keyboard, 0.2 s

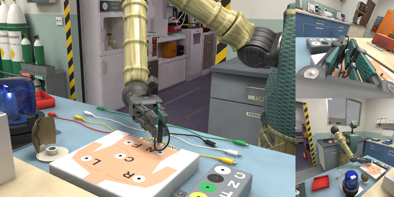R 26 254 639, 26 0 -97, -97 0 -26, 11. Base. Camera 360, 0 29 96, 100 0 0

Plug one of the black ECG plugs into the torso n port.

> x6
